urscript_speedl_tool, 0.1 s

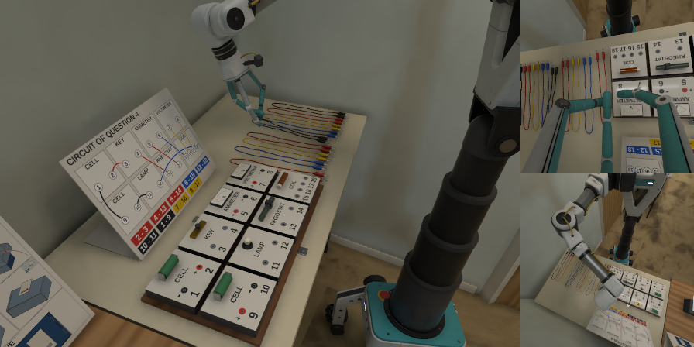R -3 495 922, 39 92 5, -76 35 -55, 20, tips 0 -2 197, 23 13 199, 18 -10 179. Base. Camera 711, 0 60 80, 100 0 0

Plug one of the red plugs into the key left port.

speedl(in_tool([-0.073, -0.088, 0.136, 0.22, 0.24, -0.11]), a=5)
rq_move(226)
set_thumb([0.000, 0.000, 0.000])
set_index([0.000, 0.000, 0.000])
set_middle([0.000, 0.000, 0.000])
set_base([0.000, 0.000, 0.00])
